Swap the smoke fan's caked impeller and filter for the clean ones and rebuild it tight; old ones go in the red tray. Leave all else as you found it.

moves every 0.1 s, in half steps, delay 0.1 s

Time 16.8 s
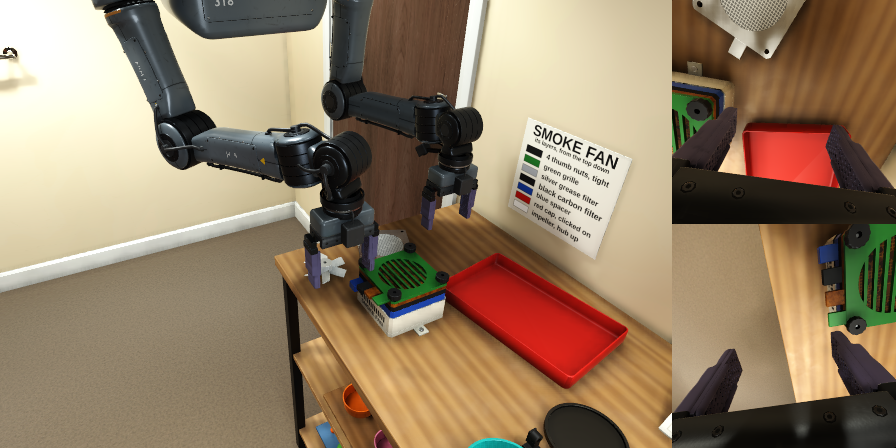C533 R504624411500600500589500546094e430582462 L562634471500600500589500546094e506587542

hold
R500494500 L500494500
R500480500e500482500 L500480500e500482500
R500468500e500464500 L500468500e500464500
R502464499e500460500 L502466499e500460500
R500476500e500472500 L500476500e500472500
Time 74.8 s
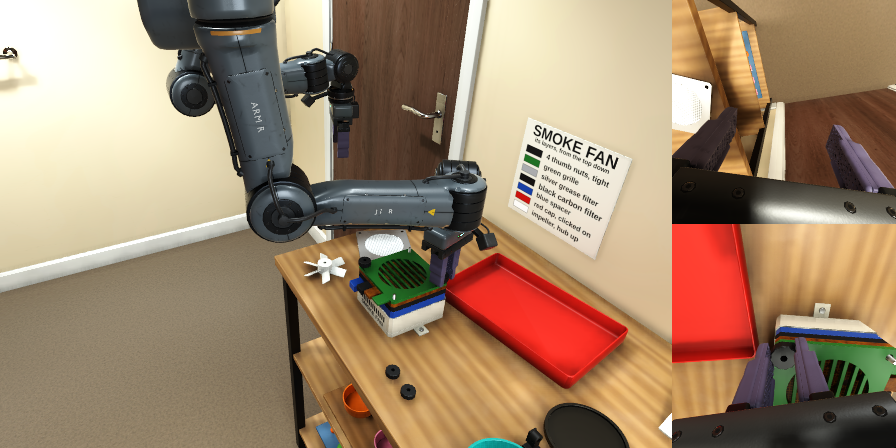C533 R554644432500600500434500425025e481580399 L504623544500600500487500599094e421572507

R501500502500384500500e502500499
R501500502500384500500e500500500
R501500502500384500510e500500500
R501500502500384500508e503500501
R501500502500410500500
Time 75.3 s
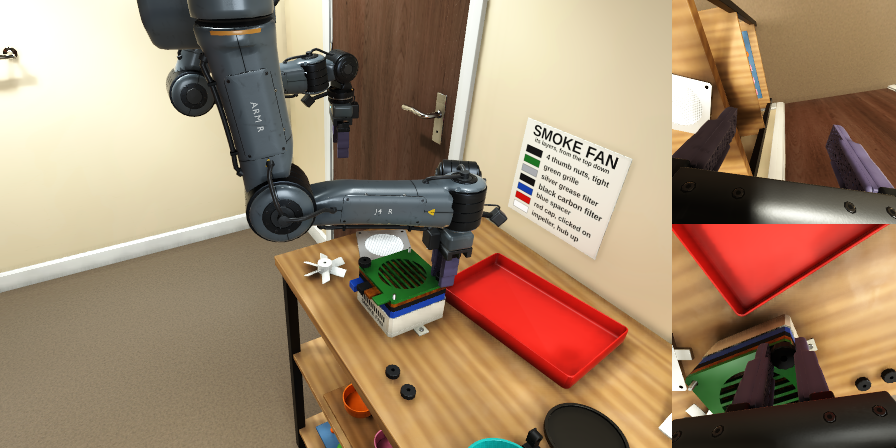C533 R554644432500600500536500407025e481580399 L504623544500600500487500599094e421572507

R501500502500456500500e504500498
hold
hold
hold
hold
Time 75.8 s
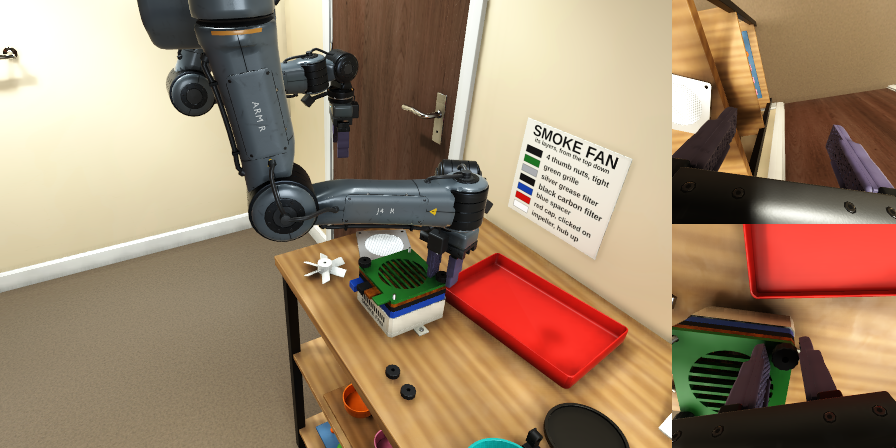C533 R554644432500600500571500429033e482580399 L504623544500600500487500599094e421571507

hold
R500500500500550500500
R500500500500598500500
R500500500500614500500
R500500500500616500500
R500498500499616498500
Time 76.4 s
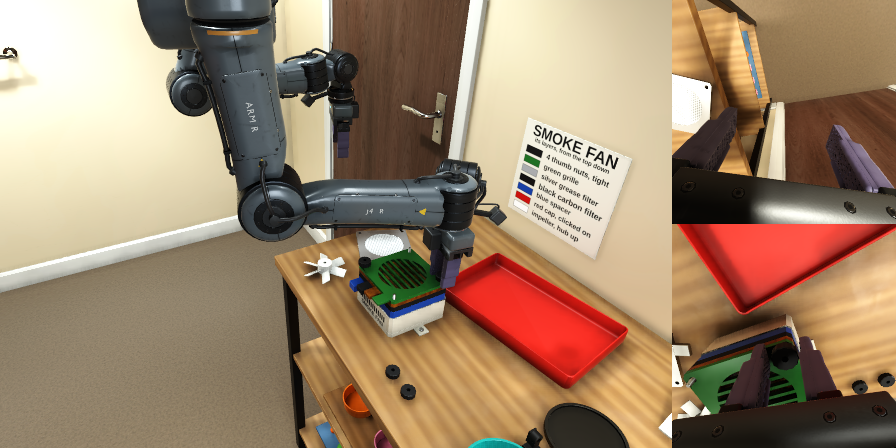C533 R554644432500600500530500405033e477580400 L504623544500600500487500599094e421572507

R499500498500614500500
R499500498500614500500
R500500500500616500500
R500500500500616500500
R500500500498614501500
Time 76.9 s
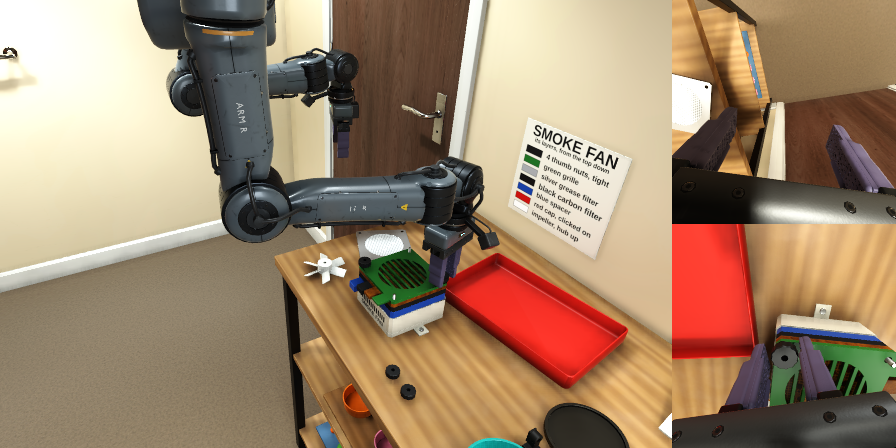C533 R554644432500600501421500439033e472580399 L504623544500600500487500599094e421571507

R502500499498614501500
R502500499499616498500
R500500500499616498500
R500500500500614500500
R500500500500614500500
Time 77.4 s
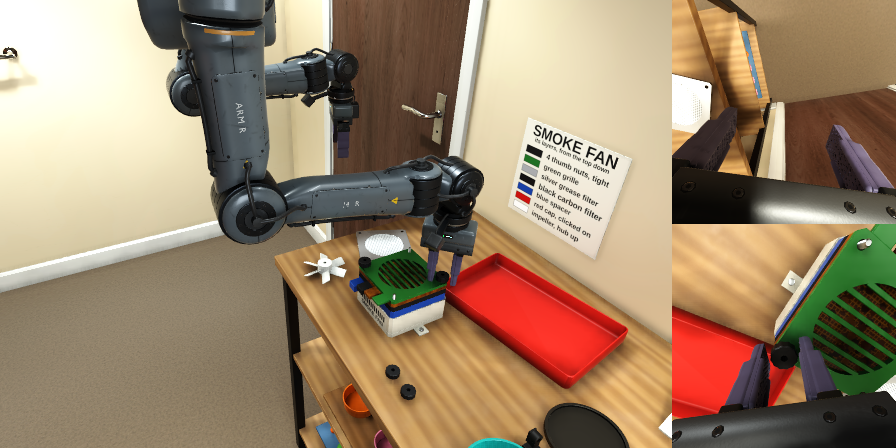C533 R554644432500600500410500544033e470580398 L504623544500600500487500599094e421571507

R500500500500616500500
R500500500500616500500
R501500502500616500500
R500500500500616500500e521500512
R500500500500614500500
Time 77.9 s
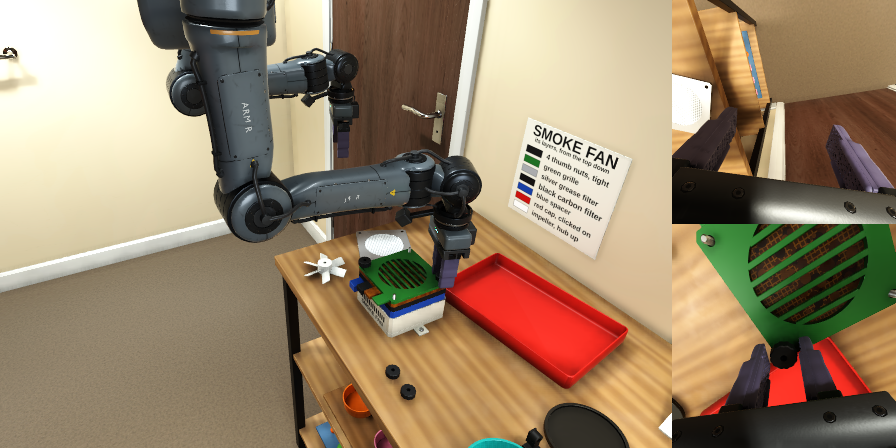C533 R554644432500600500499500600033e472580400 L504623544500600500487500599094e421571507

R500500500500614500500
R499500498500616500500
R500500500500616500500
R500500500498614501500e518496516
R502500499498614501500e511498504
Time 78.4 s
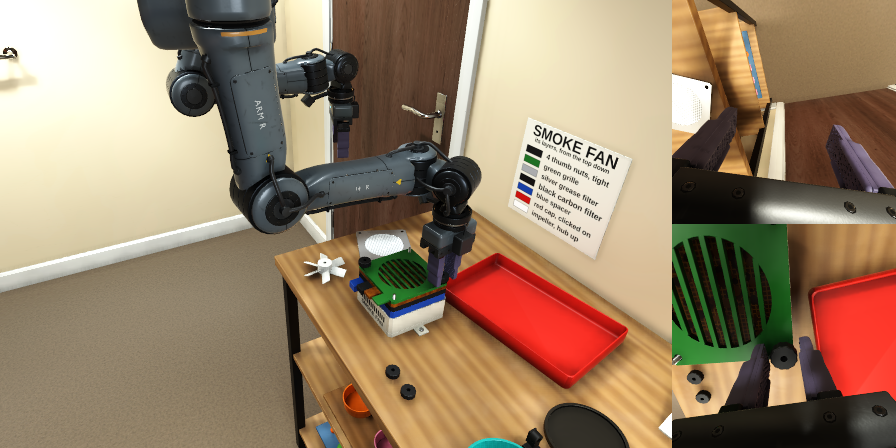C533 R554644432500600501589499546033e477580405 L504623544500600500487500599094e421572507

R501500497500616500500e501500497
R498500501500616500500e499502498
R498500501500616500500e499500498
R500500500500616500500e500500500
R499500498500616500467e500502500
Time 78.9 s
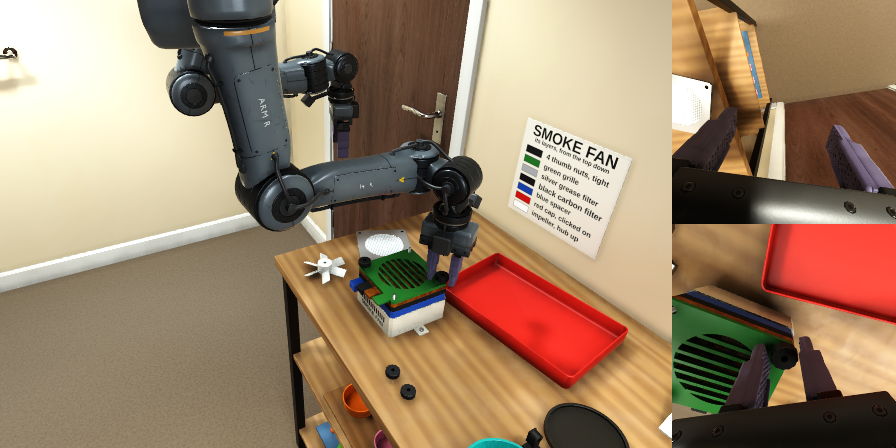C533 R554644432500600500581500441033e479580405 L504623544500600500487500599094e421571507

R500500500500616500500e500502500
R500500500500608500500e502500504
R500500500500566500500
R500500500500516500500
R500500500500454500500
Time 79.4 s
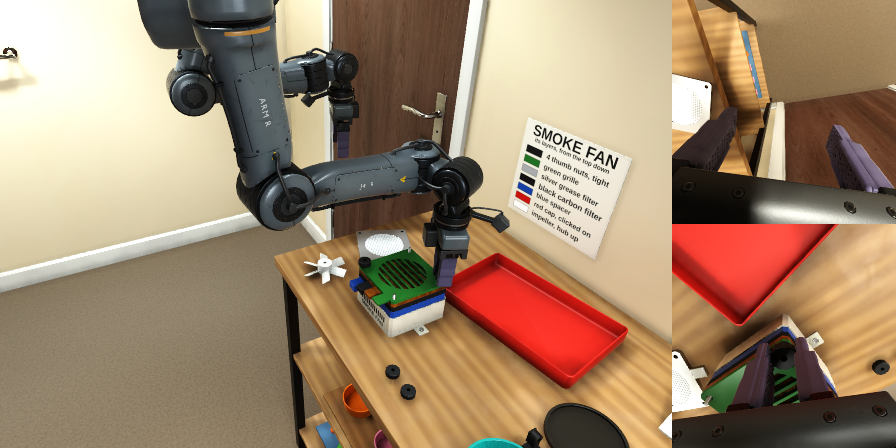C533 R554644432500600500500500400025e479580406 L504623544500600500487500599094e421571507

R500500500500406500500
R500500500500388500500
R500500500500384500500
R500500500500382500500
R500500500500382500500
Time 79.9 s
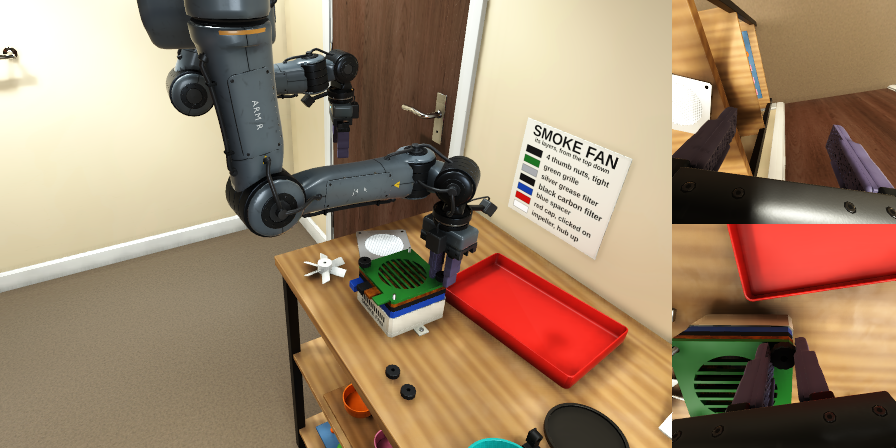C533 R554644432500600500570500429025e475580402 L504623544500600500487500599094e421571507

R500500500500382500500
R500500500500384500500
R501500502500384500500
R501500502500386500500
R501500502500386500500
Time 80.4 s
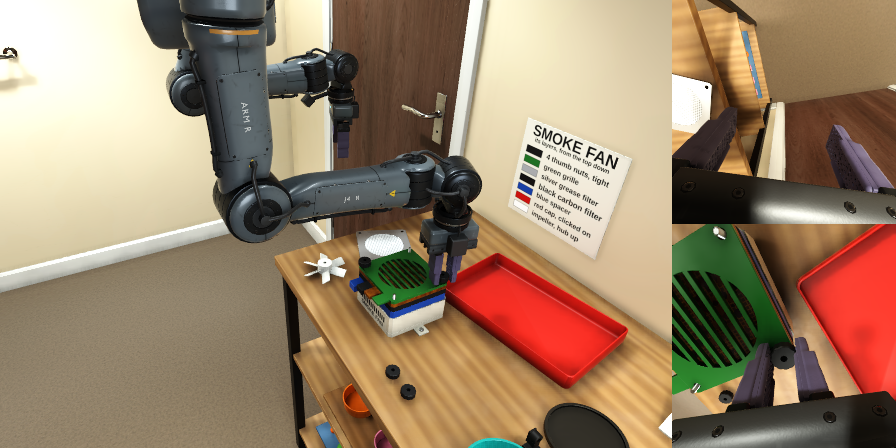C533 R554644432500600500598500522025e471580399 L504623544500600500487500599094e421571507

R500500500500384500500
R500500500500384500500
R500500500500384500500
R500500500500384500500
R500500500500386500500
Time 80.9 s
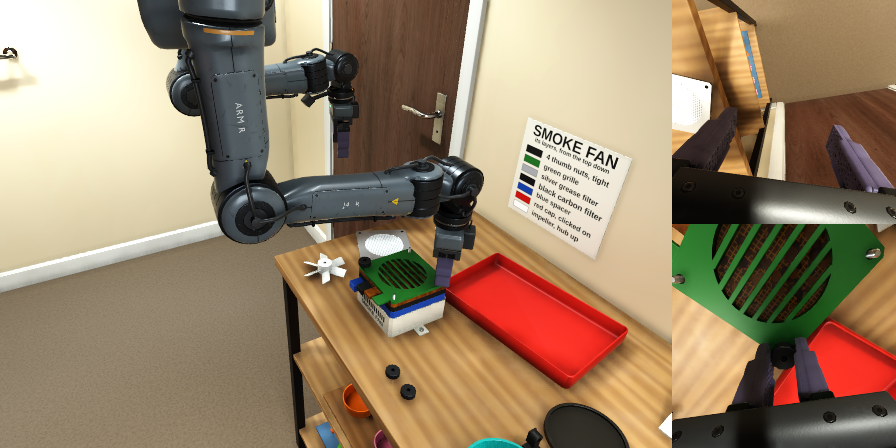C533 R554644432500600500524500597025e470580398 L504623544500600500487500599094e421571507

R500500500500384500500
R500500500500384500500
R500500500500384500500
R500500500500384500500e529500504
R500500500500384500500
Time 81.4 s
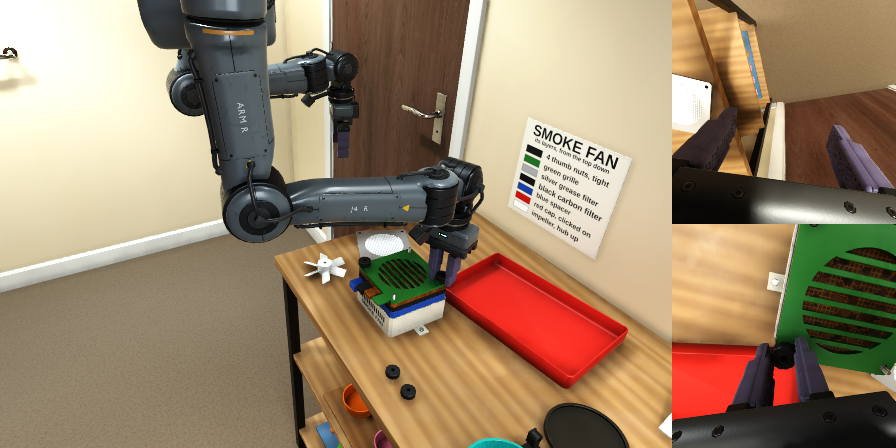C533 R554644432500600500417500556025e473580399 L504623544500600500487500599094e421571507

R500500500500384500500
R500500500500386500500
R500500500500386500500e522498496
R500500500499384498500e509498496
R500500500500384500500e504500498
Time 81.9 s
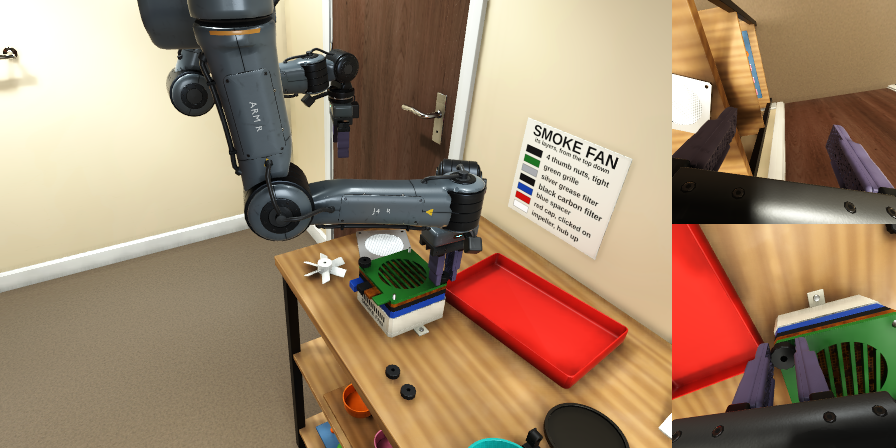C533 R554644432500600500413500451025e481580399 L504623544500600500487500599094e421571507

R500500500500384500500e499500498
R500500500500384500500e499500498
R500500500500384500500e500502500
R500500500500384500510e500502500
R501500502500384500508e499500498
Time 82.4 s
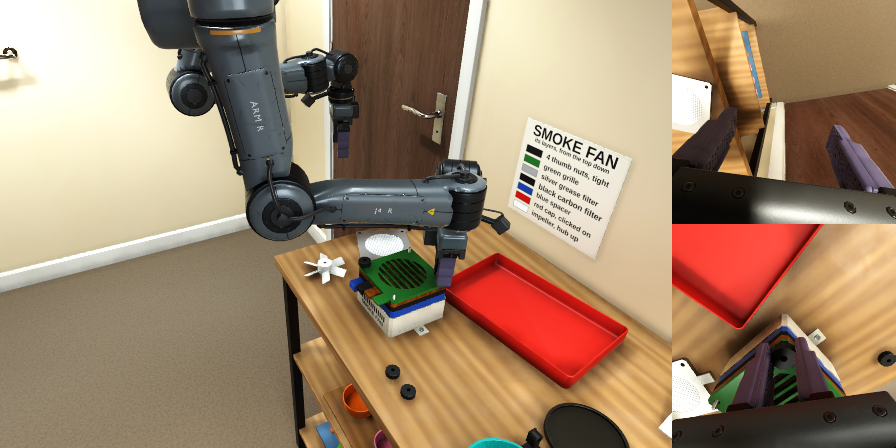C533 R554643432500600500504500400025e481580399 L504623544500600500487500599094e421571507

R501500502500392500500
R501500502502432499500e508500498
R501500502502476499500
hold
hold
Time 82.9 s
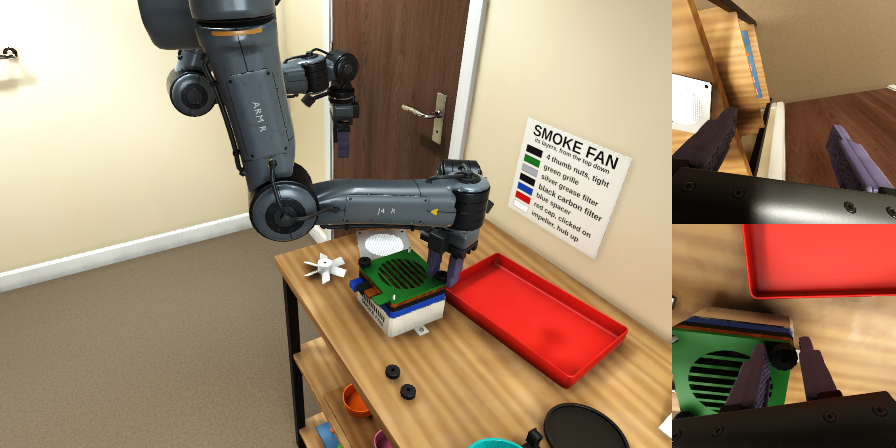C533 R554644432500600500571500429033e482580399 L504623544500600500487500599094e421572507

hold
hold
R500500500500550500500
R500500500500598500500
R498500501500614500500
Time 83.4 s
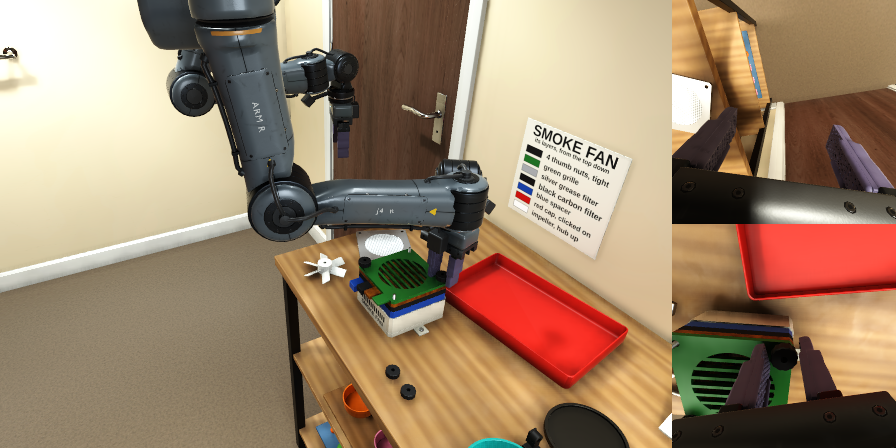C533 R554643432500600500559500419033e481580399 L504623544500600500487500599094e421572507

R500500500498616501500
R500498500500616500500
R500500500500616500500
R499500498500614500500
R500500500499614498500
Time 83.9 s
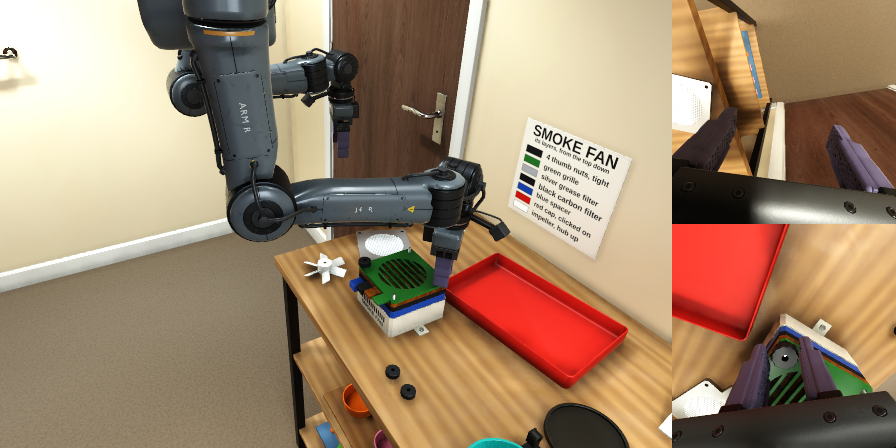C533 R554643432499600500455500411033e474580400 L504623544500600500487500599094e421572507

R500500500499614498500
R499500498500616500500
R502500499500616500500
R502500499500616500500
R500500500500614500500
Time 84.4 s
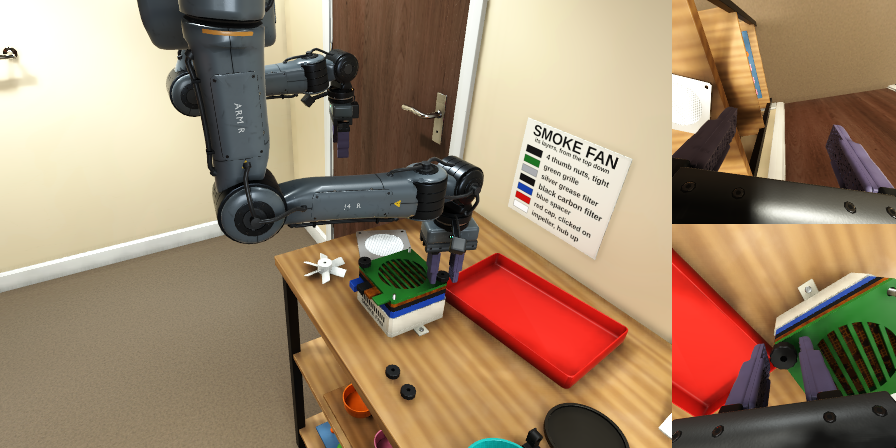C533 R554643432500600500400500501033e470580399 L504623544500600500487500599094e421572507

R500500500500614500500
R500500500500616500500
R500500500500616500500
R500500500500614500500
R500500500500616500500
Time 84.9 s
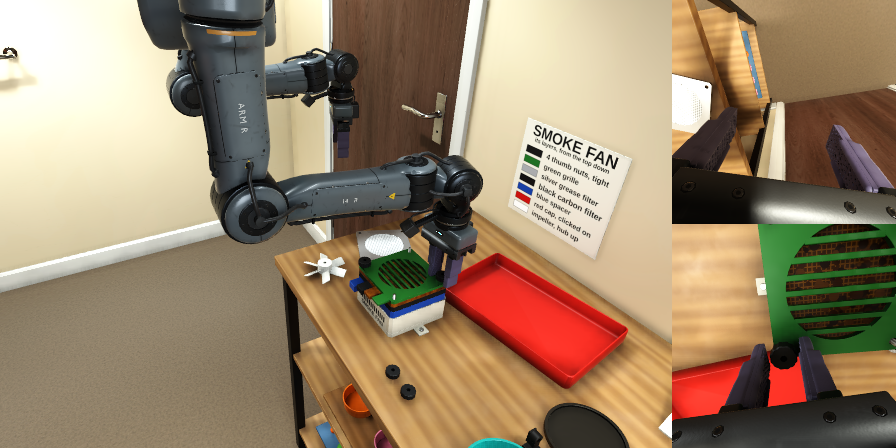C533 R554643432500600500456500590033e470580399 L504623544500600500487500599094e421572507

R500500500500616500500
R500500500500616500500e525498515
R500500500500616500500
R501498502500616500500
R499500498501614502500
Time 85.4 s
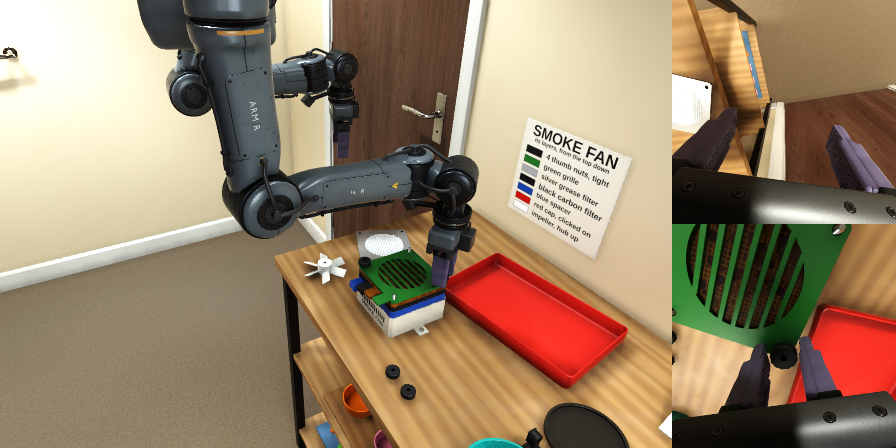C533 R554643432501600500561499579033e475580402 L504623544500600500487500599094e421571507

R502500499501614502500e518498516
R500500500498614501500e512498506
R499500498498616501500e506500499
R500500500500616500500e500500500
R500500500500616500500e500502500
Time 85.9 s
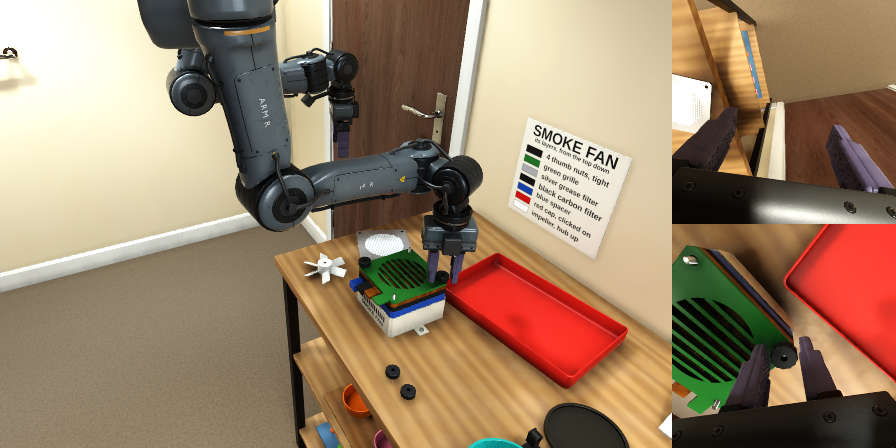C533 R554643432500600500598500482033e479580405 L504623544500600500487500599094e421571507

R500500500500616500500e499500498
R500500500500616500467e496500497
R500500500500616500500e499500498
R500500500500608500500e502500504
R500500500500568500500
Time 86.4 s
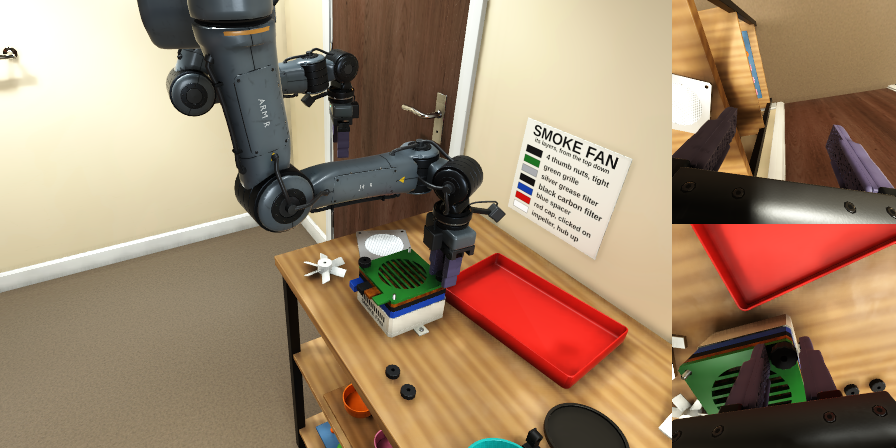C533 R554643432500600500538500408033e479580405 L504623544500600500487500599094e421571507

R500500500500516500500
R500500500500454500500
R500500500500406500500
R500500500500386500500
R500500500500382500500
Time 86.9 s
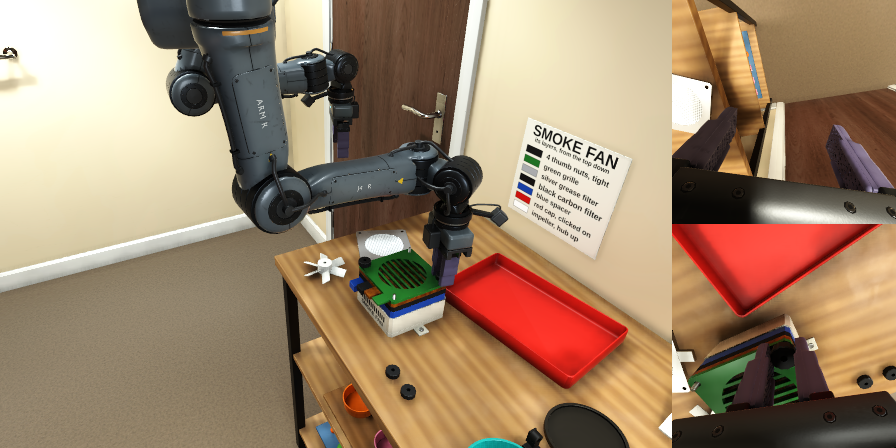C533 R554643432500600500523500403025e477580404 L504623544500600500487500599094e421571507

R500500500500382500500
R500500500500382500500
R500500500500382500500
R500500500500384500500
R500500500500384500500
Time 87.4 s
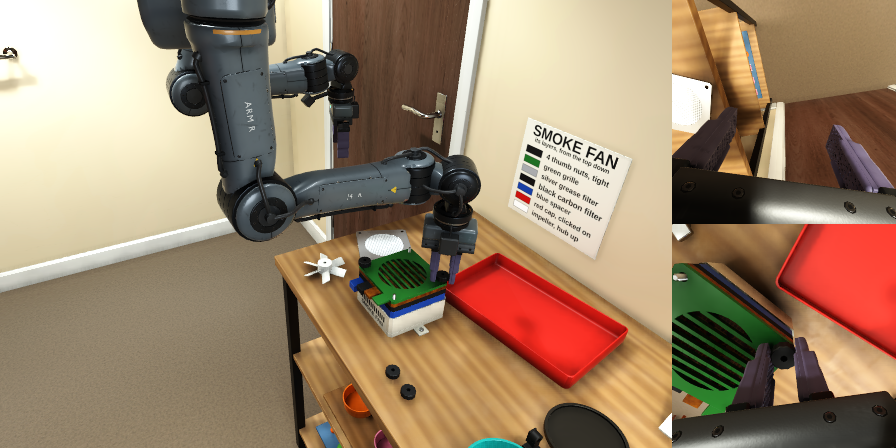C533 R554643432500600500599500489025e472580399 L504623544500600500487500599094e421571507

R500498500500386500500
R500498500500386500500
R500498500500384500500
R500498500500384500500
R500498500500384500500
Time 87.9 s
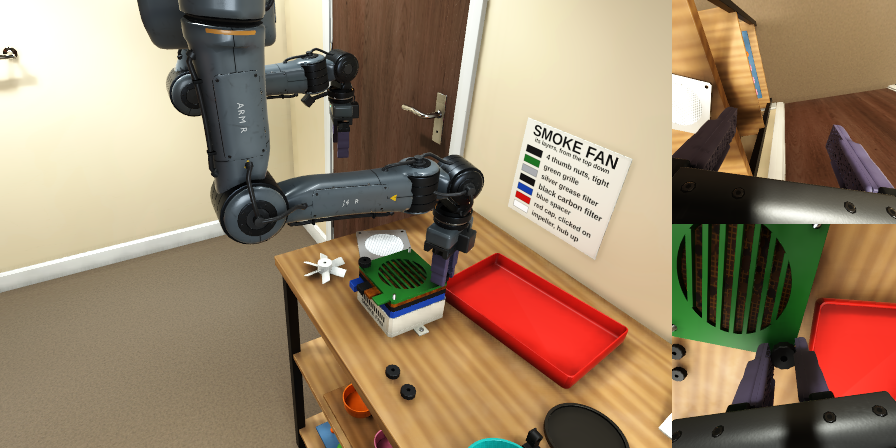C533 R554643432500600500555500584025e470580398 L504623544500600500487500599094e421571507

R500498500500384500500
R501498502500384500500
R501498502500384500500
R501498502500384500500
R500498500500386500500
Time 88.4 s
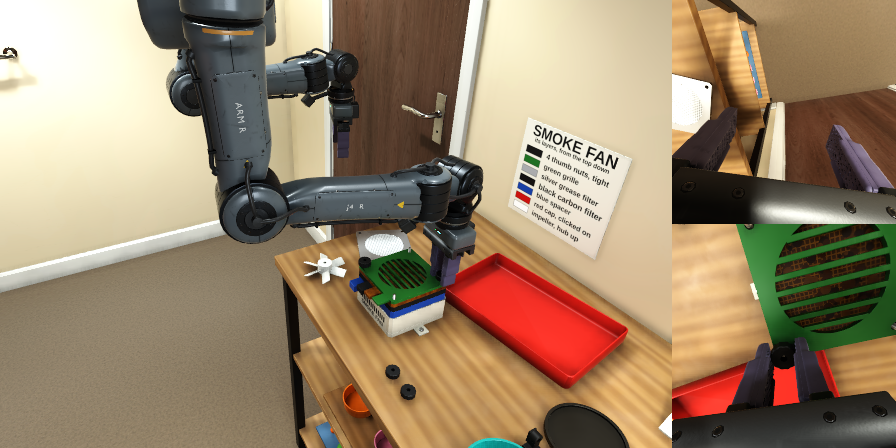C533 R554643432500600500449500586025e471580399 L504623544500600500487500599094e421571507

R500498500500386500500e526500508
R501498502500384500500
R501498502500384500500
R501496502500384500500
R500496500500384500500e520498504
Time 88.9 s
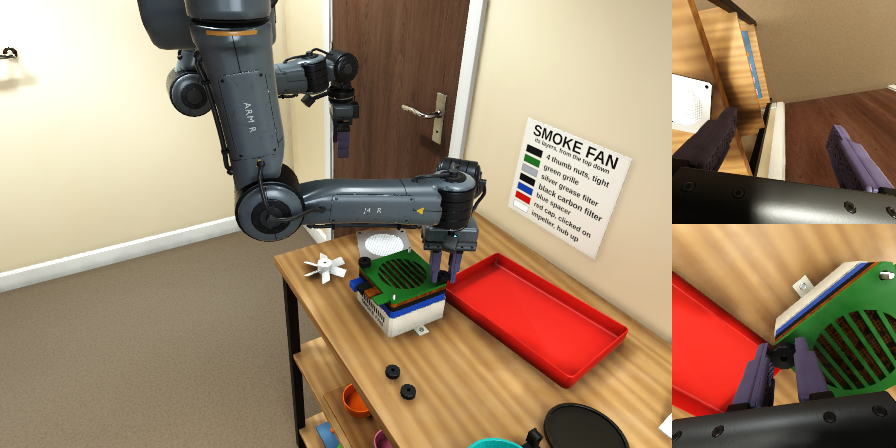C533 R554643432500600500400500505025e478580400 L504623544500600500487500599094e421572507

R500496500500384500500e506498504
R500496500500384500500e500500504
R498500501500384500500e496502502
R500500500500394500500e500502500
R500500500500434500500
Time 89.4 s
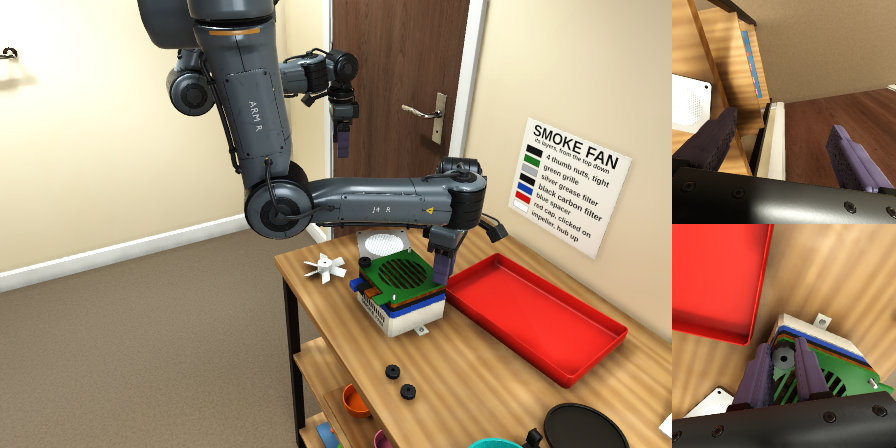C533 R554642432500600500461500408025e480580401 L504623544500600500487500599094e421571507

R500500500500476500500
hold
hold
R501482502500528500500
R500466496500558500500
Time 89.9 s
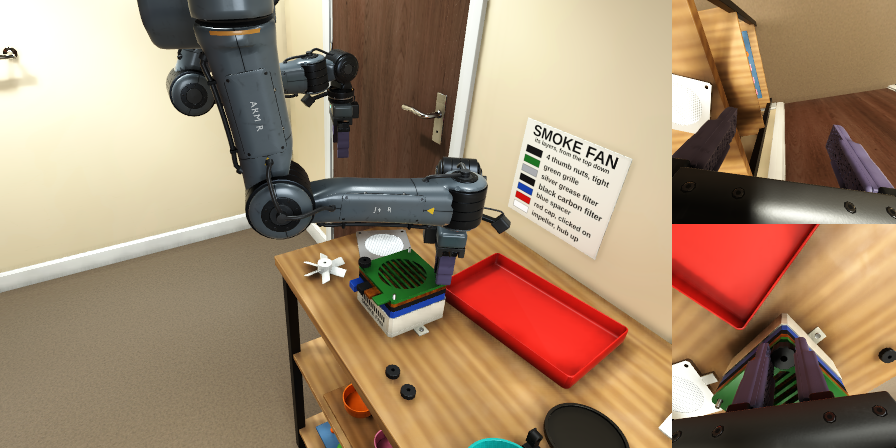C533 R554643432500600500490500400025e481580401 L504623544500600500487500599094e421571507

R492474475500580500500
R485490445498596501500
R477498414498604501500
R473500396499604498500
R471504388499604498500
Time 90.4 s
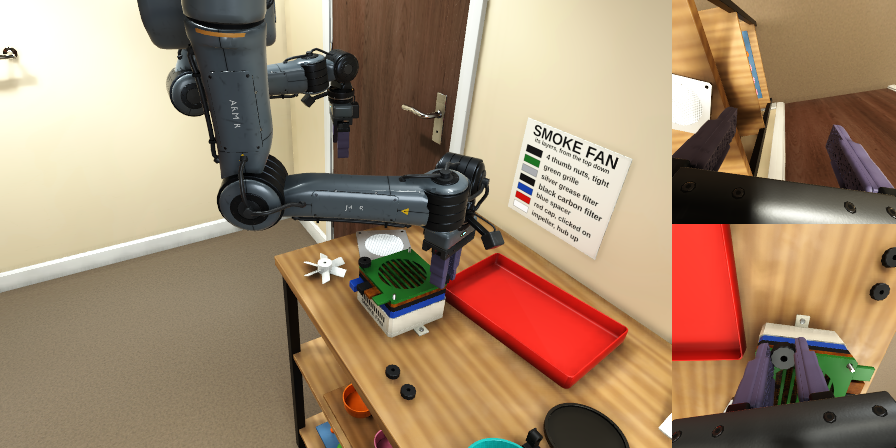C533 R551637421499600500423500436025e469580406 L504623544500600500487500599094e421571507

R471516388500604500500
R471546388500604500500
R471574388498604501500
R473588387498602501500
R474590395499602498500
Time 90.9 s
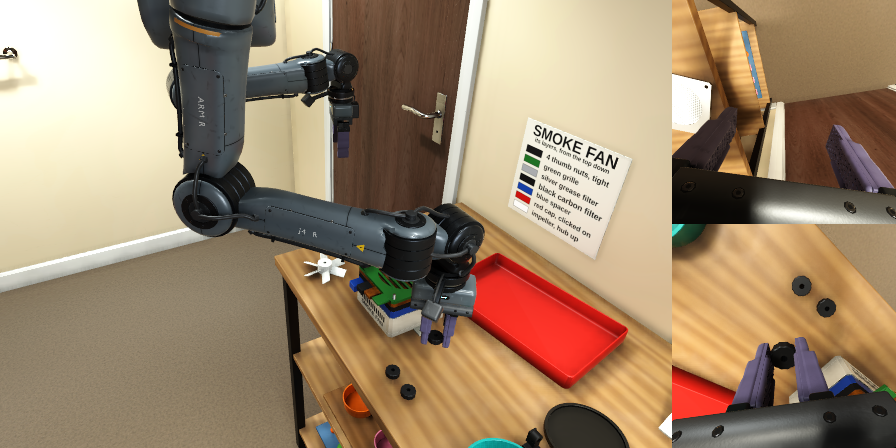C533 R543647390499600501405499531025e457579400 L504623544500600500487500599094e421571507

R482578424499604498500e501500497
R488560457498602501500e510502515
R497538484498586501500
R500520496497564499512
R499510503500536500500
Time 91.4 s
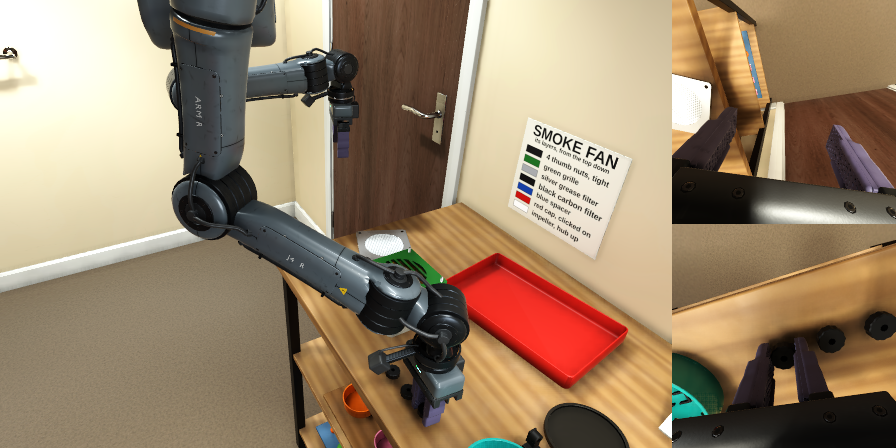C533 R538666372500600500470500595024e458579400 L504623545500600500487500599094e421571507

hold
hold
hold
hold
hold
hold
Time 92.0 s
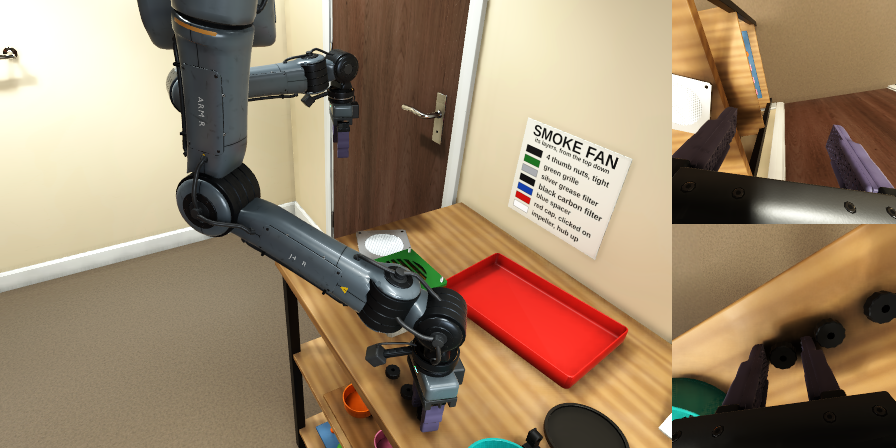C533 R538667372500600500485500599036e459579401 L504623544500600500487500599094e421571507

R502476499500518500500
R499450503500540500500
R495430522500558500500
R487418544500568500500
R478416570500572500500
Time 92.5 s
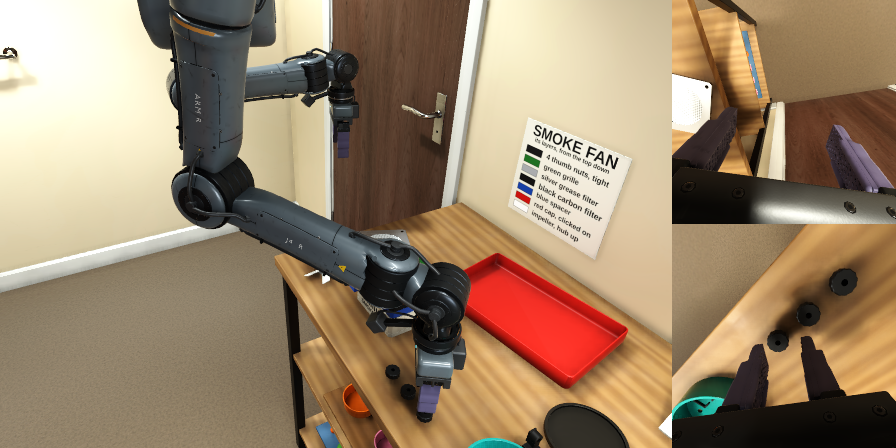C533 R537655375500600500519500598036e456579406 L504623544500600500487500599094e421571507

R471422593500574500500
R467446604500574500500
R466472607501574502500
R466490607501574502500
R466498607500574500500
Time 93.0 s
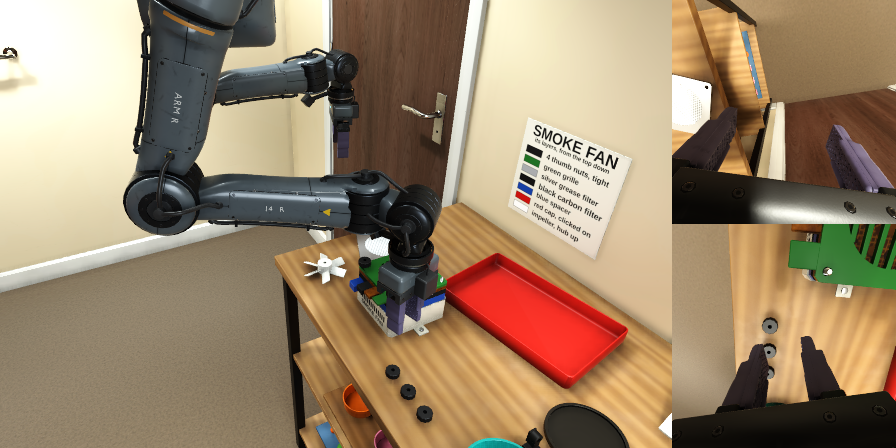C533 R530640401500600500578500563036e442575396 L504623544500600500487500599094e421571507

R466500607502574499500
R468500606503574501500
R466502607501574502500
R468502601500574500500
R470500592500574500500
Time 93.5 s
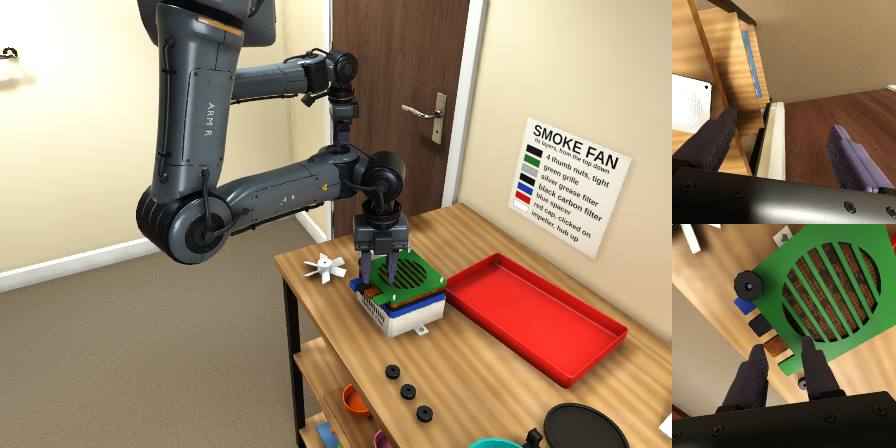C533 R521640430500600500600500497036e453576380 L504623544500600500487500599094e421571507

R475500578501574502500
R485500547501574502500e531506514
R492502521502574499500e501502511
R498512505502574499500e480502518
R501520502500572500500e467504529
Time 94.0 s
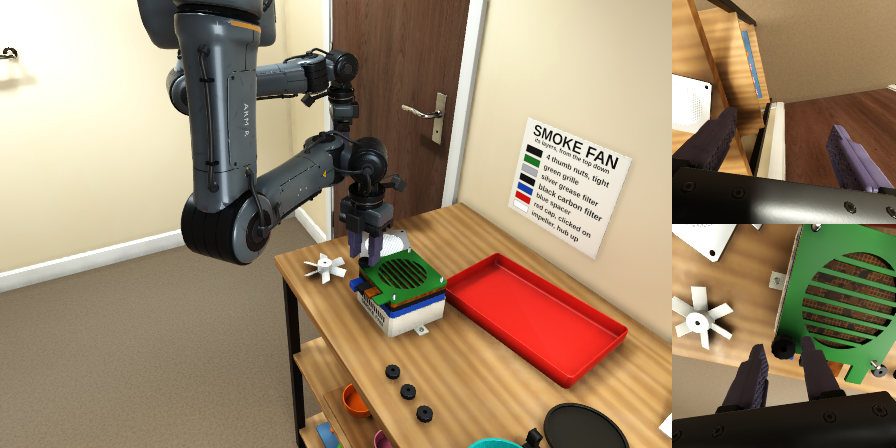C533 R516640444501600500574499432036e466578381 L504623544500600500487500599094e421571507

R498520501500562500500e469502528
R500514500500548500500e479502525
R500508500500526500500
hold
hold
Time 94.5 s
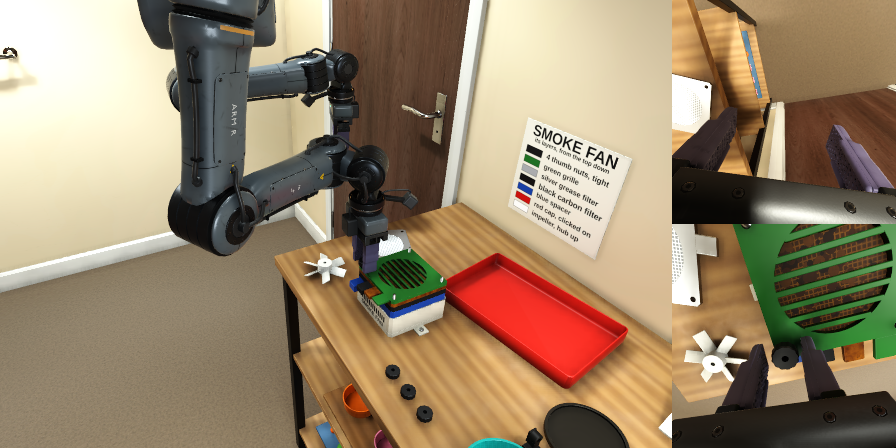C533 R516644445500600500538500408036e460579388 L504623544500600500487500599094e421571507

R501500497500500500464
hold
hold
hold
hold
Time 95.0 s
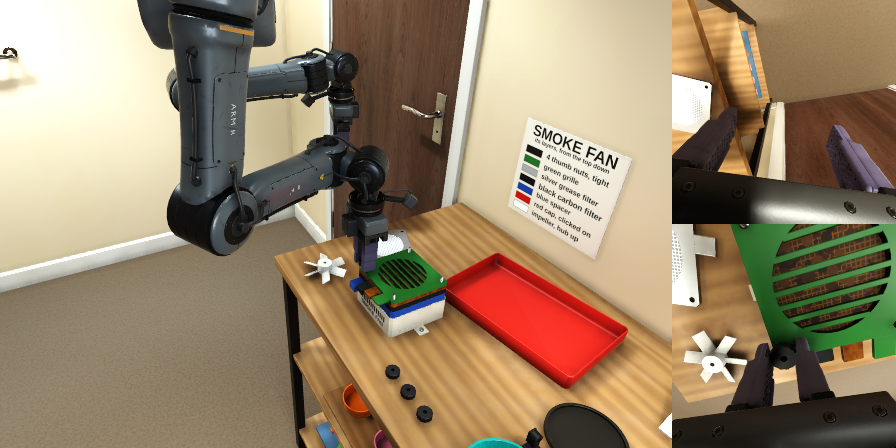C533 R516644444500600500538500408025e460579388 L504623544500600500487500599094e421571507

hold
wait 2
R500498500500490500500
R501498502500450500500
R501498502500406500500
R501498502500386500500
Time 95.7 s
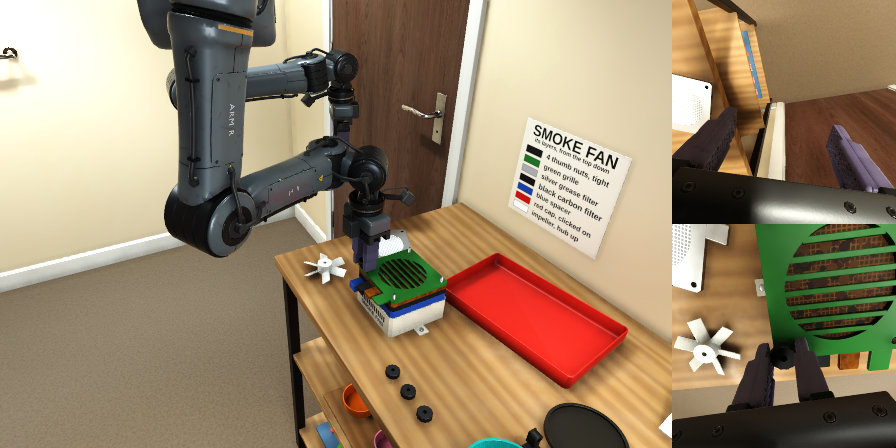C533 R516644444500600500561500420025e459579387 L504623544500600500487500599094e421571507

R501498502500384500500
R499498503500384500500
R499498503500384500500
R499498503500384500500
R499498503500384500500
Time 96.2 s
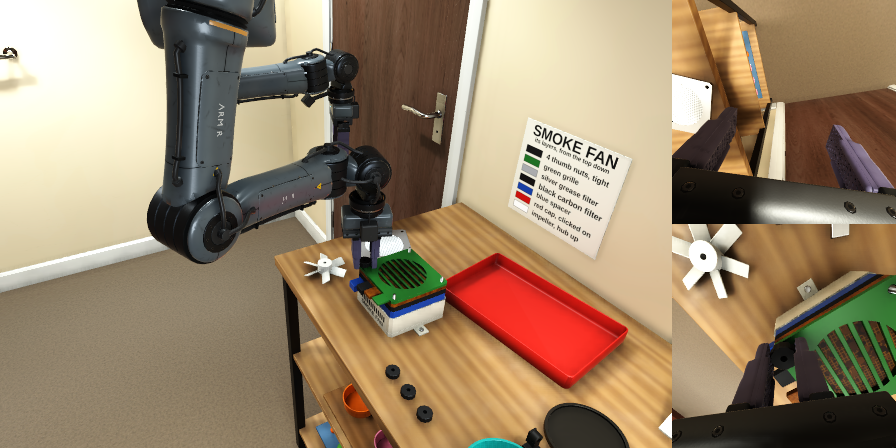C533 R516644444500600500600500508025e456577382 L504623544500600500487500599094e421572507

R499498503500386500500
R499498503500386500500
R499498503500384500500
R499498503500384500500
R499498503500384500500
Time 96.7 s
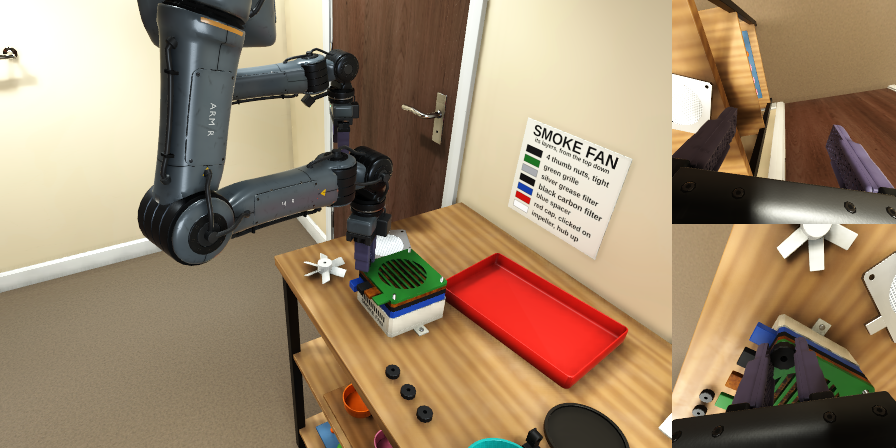C533 R516644444500600500538500593025e454576380 L504623544500600500487500599094e421571507

R499498503500384500500
R499498503500384500500
R498498501500386500500
R498498501500384500500
R498498501500384500500
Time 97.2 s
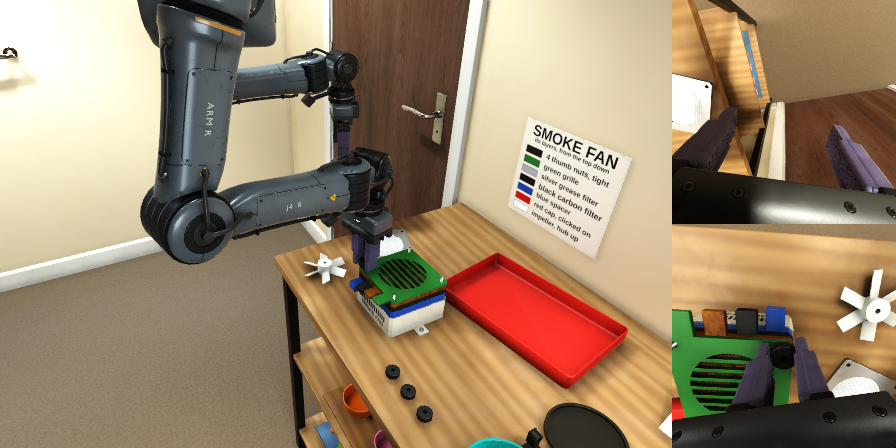C533 R516644444500600500434500575025e454576381 L504623544500600500487500599094e421572507

R498498501500386500500
R498498501500384500500
R498498501500384500500e522508518
R498498501500384500500
R498498501500384500500
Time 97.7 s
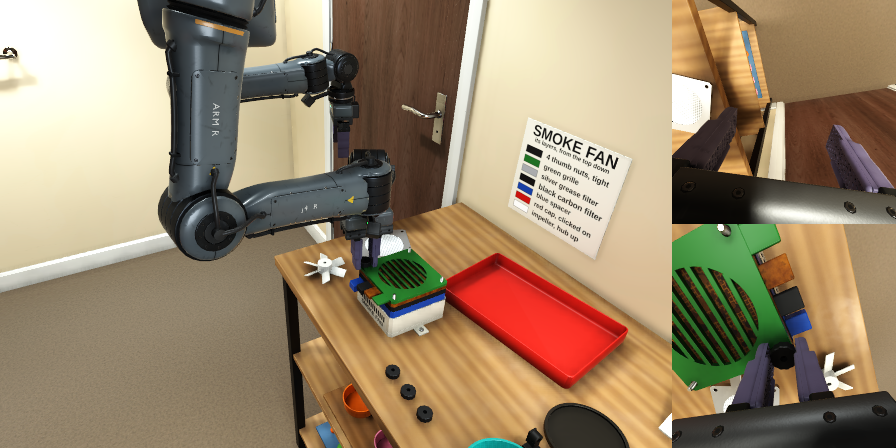C533 R516644444500600500407500464025e457578385 L504623544500600500487500599094e421571507

R498498501500384500500e516504510
R500498500500384500500e506502504
R501498502500386500500e499502503
R501498502500384500500e496502502
R501498502500384500500e498500501
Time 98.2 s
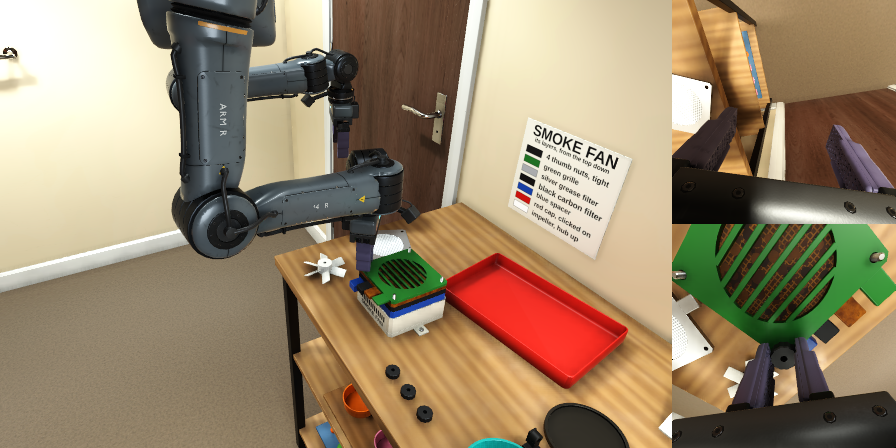C533 R516644444500600500490500400025e461579387 L504623544500600500487500599094e421571507

R501498502500384500500e499500503
R499498503500384500510e496502502
R499498503500384500508e497502504
R499498503500392500500e502502504
R499498503500434500500
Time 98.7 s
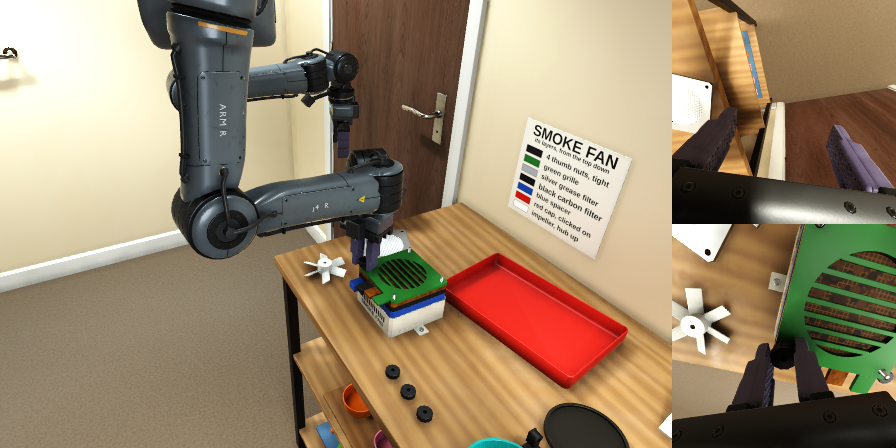C533 R516644444500600500584500446025e461579387 L504623544500600500487500599094e421571507

R499498503500478500500
R500500500500496500500
hold
hold
hold
R500500500500550500500
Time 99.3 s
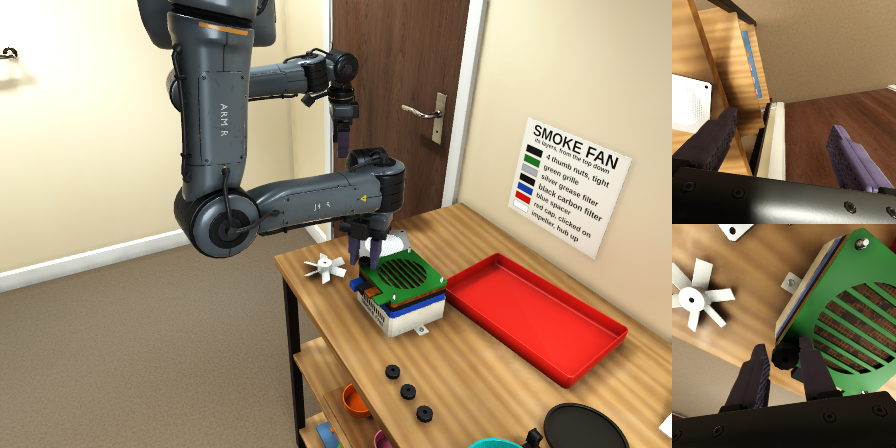C533 R516644445500600500593500464033e461579388 L504623544500600500487500599094e421571507

R500500500500598500500
R499500498500614500500
R499500498500616500500
R500500500500616500500
R500500500500614500500
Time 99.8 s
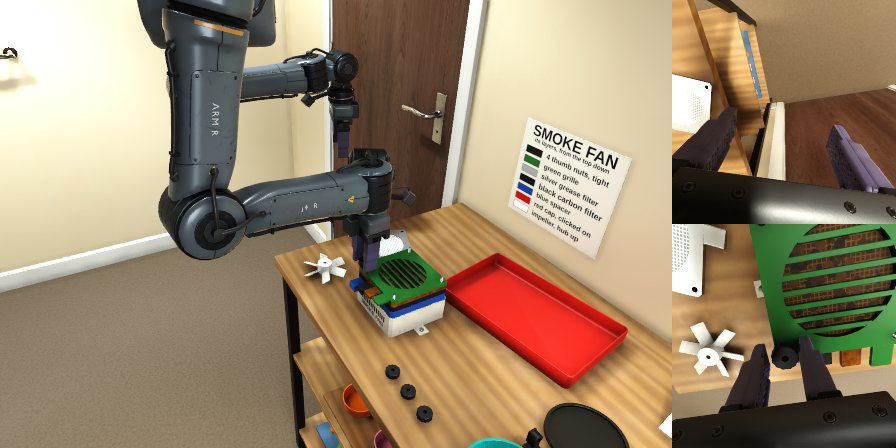C533 R516644445500600500548500412033e456578385 L504623544500600500487500599094e421571507

R502500499499614498500
R500500500499616498500
R500500500500616500500
R500500500500614500500
R500500500500616500500
